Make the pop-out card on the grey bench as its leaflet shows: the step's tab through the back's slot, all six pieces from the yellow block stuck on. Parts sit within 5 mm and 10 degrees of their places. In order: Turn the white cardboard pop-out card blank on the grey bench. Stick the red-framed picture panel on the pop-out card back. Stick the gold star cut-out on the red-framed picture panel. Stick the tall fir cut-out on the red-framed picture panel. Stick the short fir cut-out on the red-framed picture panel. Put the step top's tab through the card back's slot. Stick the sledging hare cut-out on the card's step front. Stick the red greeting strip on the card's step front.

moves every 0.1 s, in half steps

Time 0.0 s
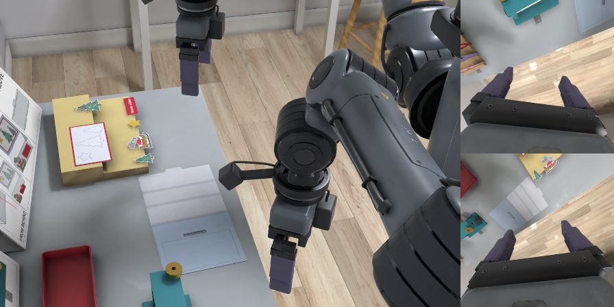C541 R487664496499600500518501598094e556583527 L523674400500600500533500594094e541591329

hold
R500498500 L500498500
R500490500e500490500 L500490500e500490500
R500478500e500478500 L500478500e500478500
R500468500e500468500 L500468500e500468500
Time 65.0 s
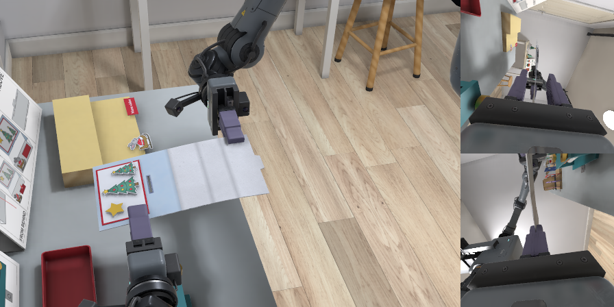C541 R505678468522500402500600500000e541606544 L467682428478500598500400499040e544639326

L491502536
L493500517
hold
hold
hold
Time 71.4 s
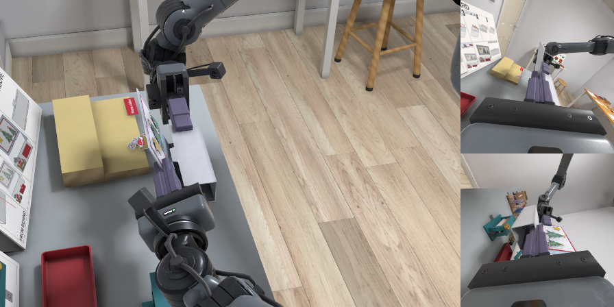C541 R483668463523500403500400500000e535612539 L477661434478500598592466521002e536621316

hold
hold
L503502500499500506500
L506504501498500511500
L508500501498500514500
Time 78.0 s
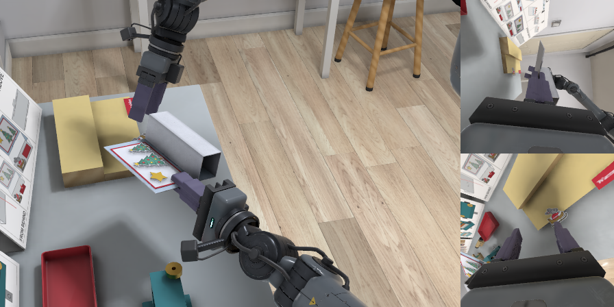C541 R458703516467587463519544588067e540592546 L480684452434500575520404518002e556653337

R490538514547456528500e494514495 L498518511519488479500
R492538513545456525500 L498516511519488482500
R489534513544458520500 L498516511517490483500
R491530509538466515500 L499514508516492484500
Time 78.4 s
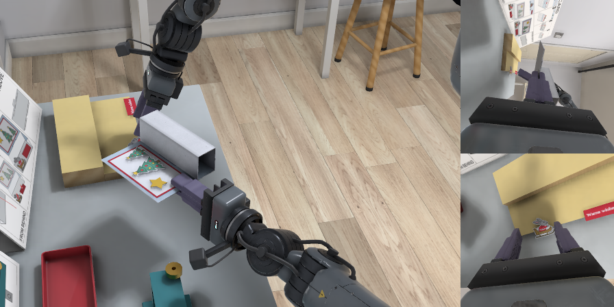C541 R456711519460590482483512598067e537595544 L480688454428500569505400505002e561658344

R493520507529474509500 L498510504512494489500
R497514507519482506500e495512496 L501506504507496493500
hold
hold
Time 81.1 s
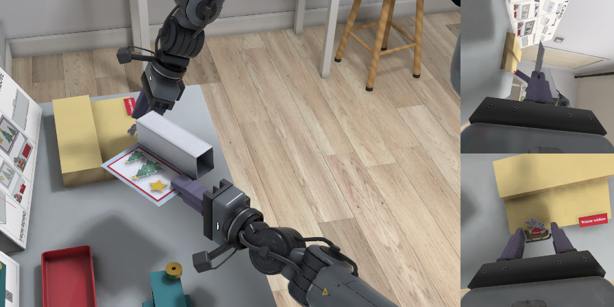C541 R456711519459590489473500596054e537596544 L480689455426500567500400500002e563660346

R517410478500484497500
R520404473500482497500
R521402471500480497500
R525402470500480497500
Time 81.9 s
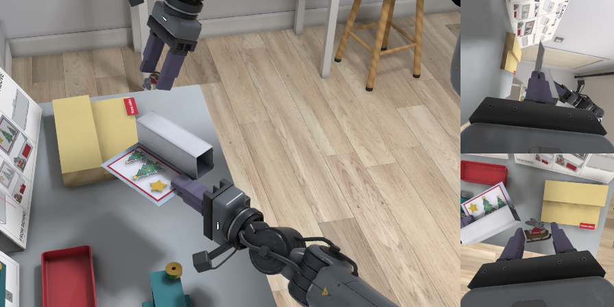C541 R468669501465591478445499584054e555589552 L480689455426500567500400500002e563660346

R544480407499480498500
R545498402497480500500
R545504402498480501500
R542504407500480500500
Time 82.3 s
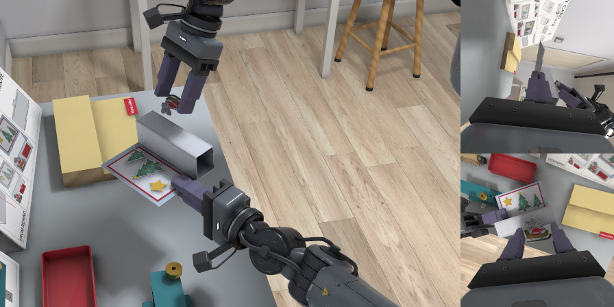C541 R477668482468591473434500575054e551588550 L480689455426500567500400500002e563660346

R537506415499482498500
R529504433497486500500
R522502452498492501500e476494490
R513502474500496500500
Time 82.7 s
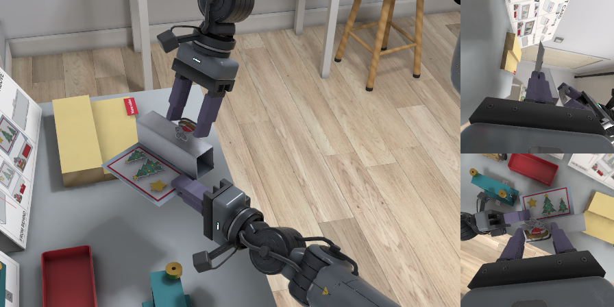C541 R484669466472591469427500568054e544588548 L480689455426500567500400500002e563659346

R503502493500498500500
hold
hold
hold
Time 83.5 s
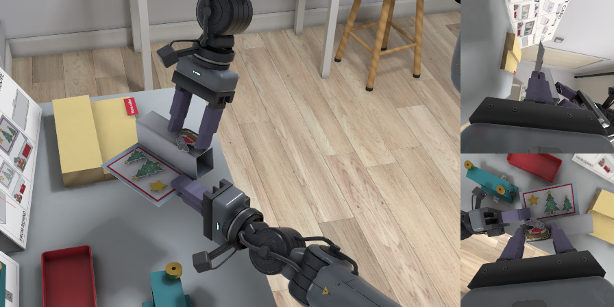C541 R484674466474592471426500567054e541589546 L480689455426500567500400500002e563659347

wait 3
R500500500500500500510
R500500500500500500507
hold
hold
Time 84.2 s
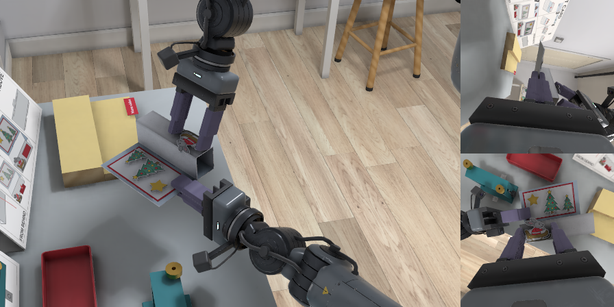C541 R484675466474592471426500567055e541589546 L480689455426500567500400501002e563659347

hold
hold
R500496500
R498488501
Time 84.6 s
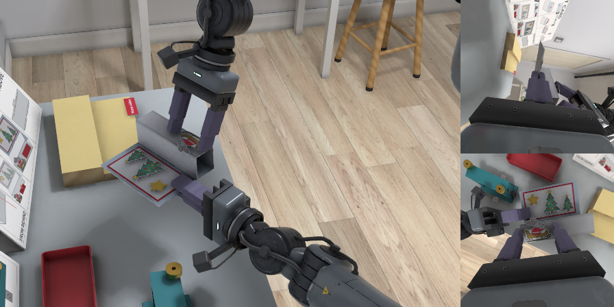C541 R484675466474592471426500567061e541589546 L480689455426500567500400500002e563659347

R489482505
R475484513
R466494517
R464504518
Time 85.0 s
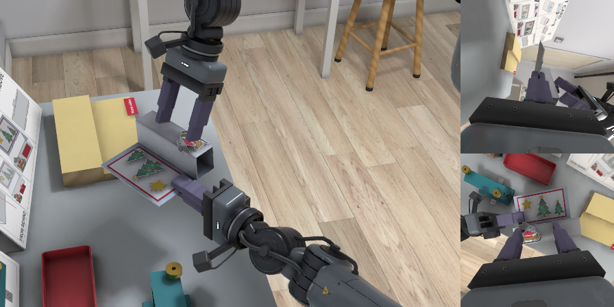C541 R479672469474592471426500567061e540588546 L480689455426500567500400500002e563659347

R475512513
R489518508
R498516501
R500508500
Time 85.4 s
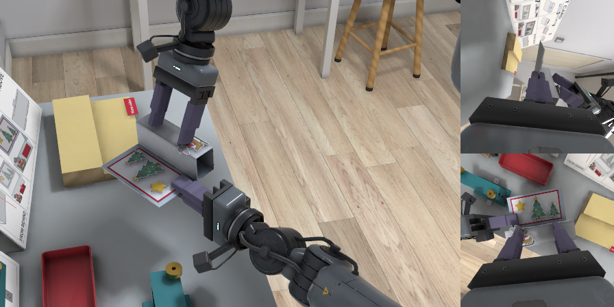C541 R476675470474592471426500567061e539589545 L480690455426501567500400501002e563659347

L498496501503500500500
hold
R502498499
R499492496
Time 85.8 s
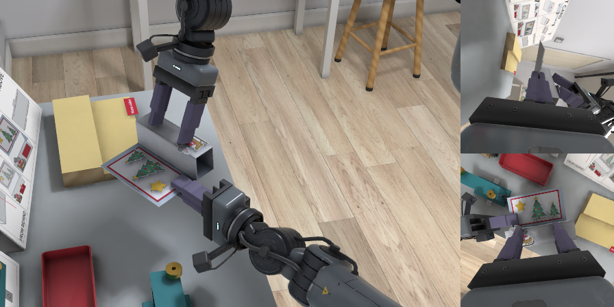C541 R476675470474592471426500567061e539589545 L480689455426500567500400500002e563659347

R497494495
R495506496
R498512497
hold
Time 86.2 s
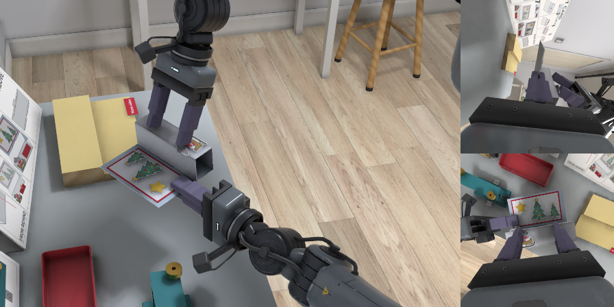C541 R475675469474592471426500567061e538589545 L479690455426501567500400501002e563659347

R500504500 L501496502
R500504500
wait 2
R497484507501500502473
R493468517500502500500
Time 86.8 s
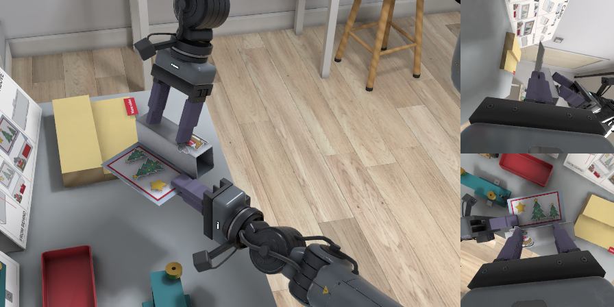C541 R475674470474592471426500567061e539589545 L480689455426500567500400500002e563659347

R482466540502516496500
R475476562503530490500
R471486577504540488500
R469496584505546487500
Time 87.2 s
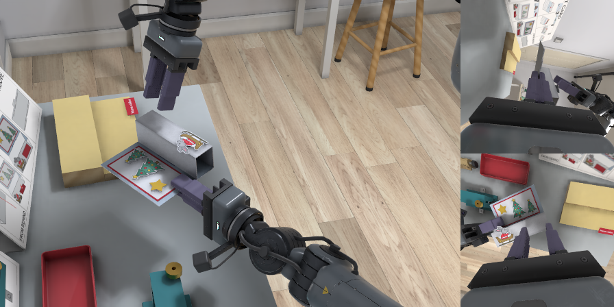C541 R470668482474594477441503580036e542587547 L480689455426500567500400500002e563659347

R467500585506550488500
R468502586506550491500
R468502586506550491500
R468502586507550493500
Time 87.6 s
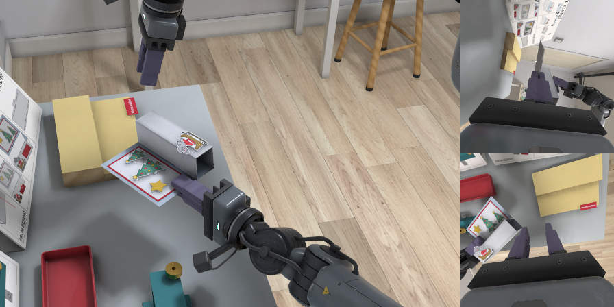C541 R463669504476597492481503598034e541587546 L480689455426500567500400500002e563659347

R469500584507550495500
R470502585508550497500e484492492 Le500500500
R468506586508550497500
R467512585507550500500
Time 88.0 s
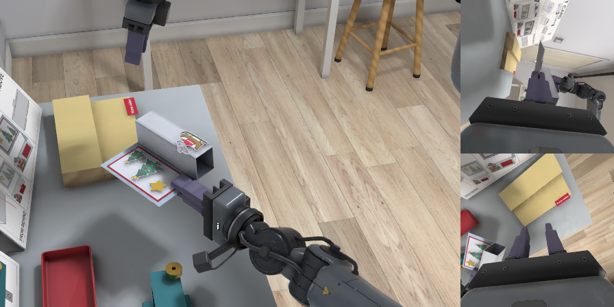C541 R456669521478598504515499599034e538586545 L480689455426500567500400500002e563659347

R472530579508550501500
R473544573510550503500
R476556563508550504500
R481566553509548506500
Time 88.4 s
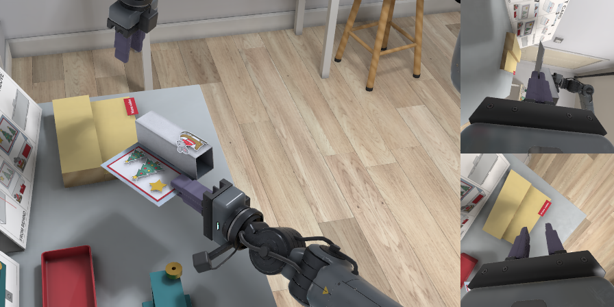C541 R451678537481597518551494586034e531589541 L480689455426500567500400500002e563659347

R487576544510548507500
R487580536510550510500
R489582533511548512500
R490582531511546512500
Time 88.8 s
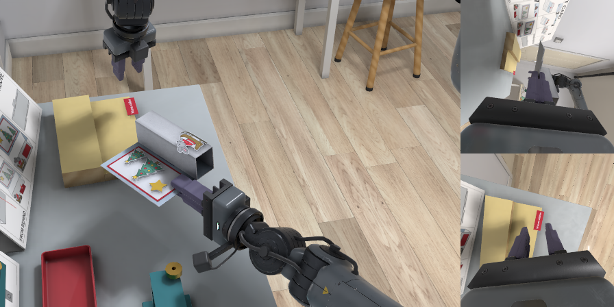C541 R447698547485593533582493556034e523596534 L480689455426500567500400500002e563659347

R491578529509544513500
R491570526509540513500
R494556519508532511500
R495540513507522510500
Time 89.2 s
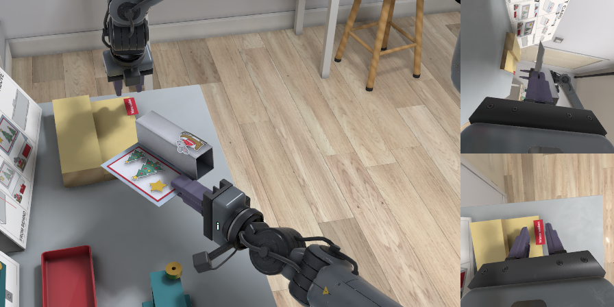C541 R446711553488590543595499531034e516607524 L480689455426500567500400500002e563659347

R499522508503512505500
hold
hold
R499500498
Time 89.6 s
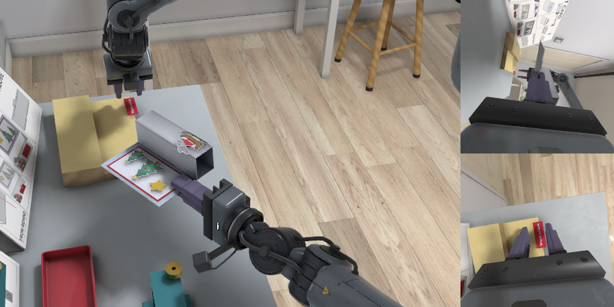C541 R446713554488589544596500527034e515609522 L480689455426500567500400500002e563659347

R499504498
R502522499
R503538498500500503500
R503534498
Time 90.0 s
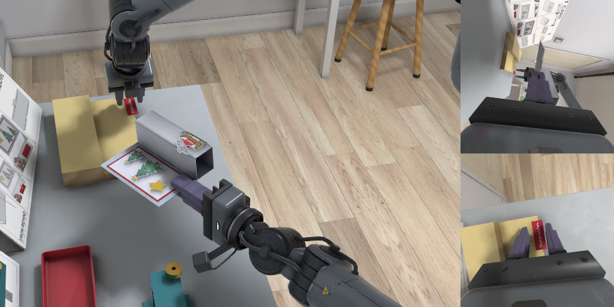C541 R446718553487589544596500527034e515612520 L480689455426500567500400500002e563659347

R500522500
R498510501
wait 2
R501502502500500500486
hold
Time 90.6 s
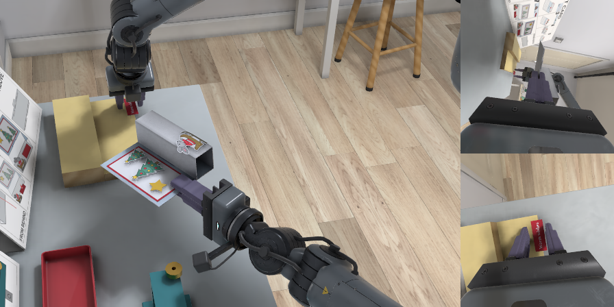C541 R446720553486589543596501527034e515614519 L480689455426500567500400500002e563659347

hold
hold
hold
hold
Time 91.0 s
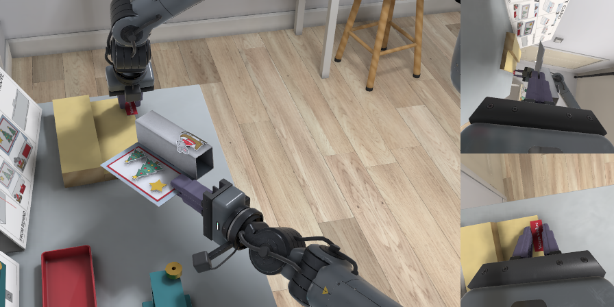C541 R446720553487589543596501527024e515614519 L479689455426500567500400500002e563659347

R502500499
R502488499
R502470499e499474516
R503446493499498498500
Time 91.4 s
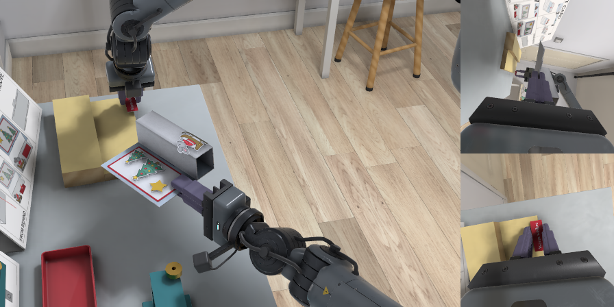C541 R446716553487589544596501528024e515611521 L480689455426500567500400500002e563659347

R505428479499494498500
R513418464499488498500
R518414446499484498500
R519414437499482498500
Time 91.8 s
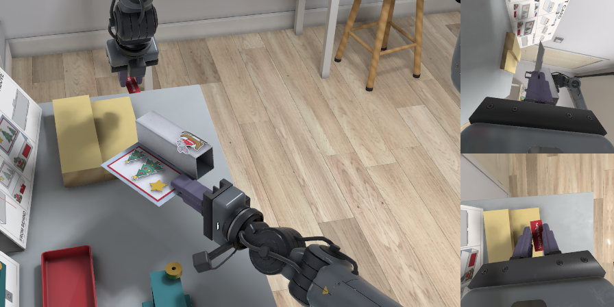C541 R449697543483589541593501537024e521599532 L480689455426500567500400500002e563659347

R521414436499482498500
R521414436499482498500
R520414434499482498500
R523420429500482500500
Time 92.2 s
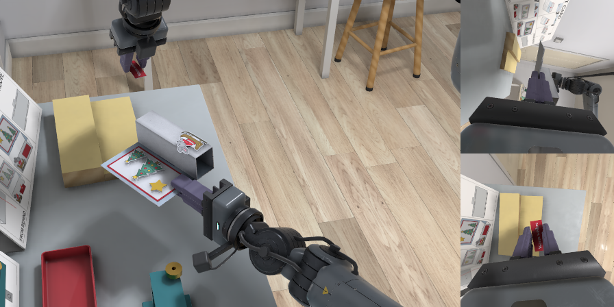C541 R454678529477590538587501550024e528592538 L480689455426500567500400500002e563659347

R526428423502482499500e500474503
R528446411500482497500e485470493
R529464403499482498500e474466481
R535486397500482500500e469466473
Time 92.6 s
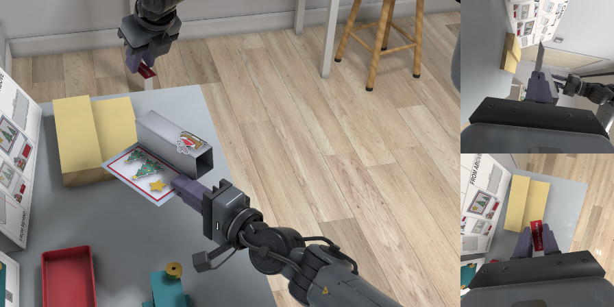C541 R460667509472589535579501562024e526585537 L479689455426500567500400500002e563659347

R536500396502482499500e459470463
R536506396502482499500e453470455
R534506400500482500500e449472445
R528506419500486500500e457472450
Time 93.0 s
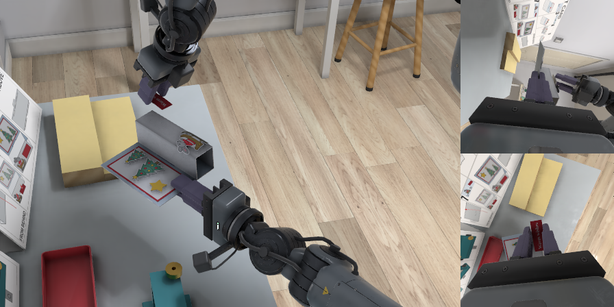C541 R468668486467589531569500572024e516579527 L480689455426500567500400500002e563659347

R520506442500490500500e466474456
R511502470e484486477
R503500490e495496493
R500500500e500500500
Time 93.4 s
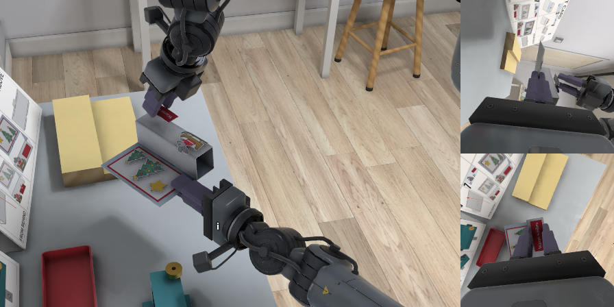C541 R470669481466589530567500574024e511575522 L480689455426500567500400500002e563659347

hold
R500502500
R499518498502498499500e493496490
R499532498e490496485
R499528498e492498489
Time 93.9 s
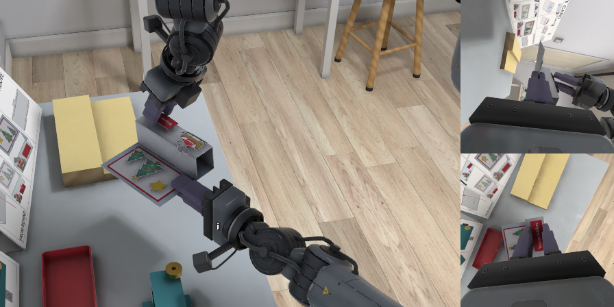C541 R470674480466589531567499575024e510575520 L480689455426500567500400500002e563659347

R502516499
R500508500
hold
R500500500
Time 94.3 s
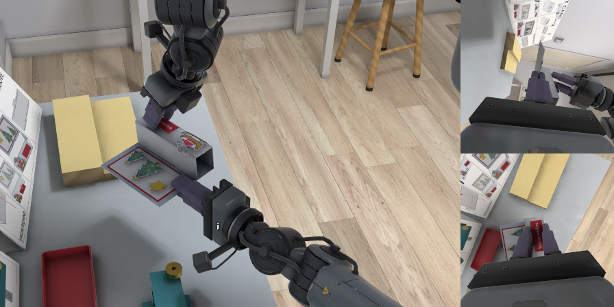C541 R470675481466589531567499575024e509575519 L480689455426500567500400500002e563659347

hold
R500500500500500500510
R500500500500500500507
hold
hold
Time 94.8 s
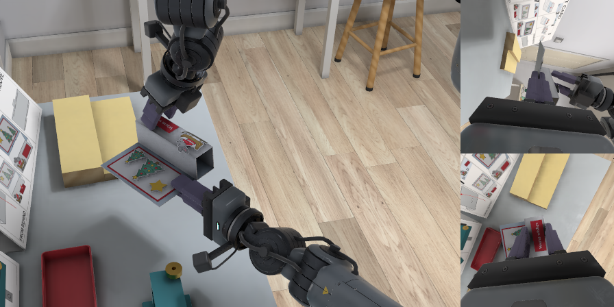C541 R470675480466589531567499575032e509575519 L480689455426500567500400500002e563659347

R500498500
R501490502
R503484500
R513484501
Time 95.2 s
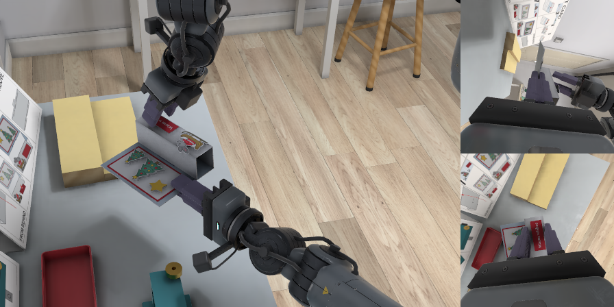C541 R470673481466589531567499575031e510574519 L480689455426500567500400500002e563659347

R527488503
R530498504
R524508503
R516518501
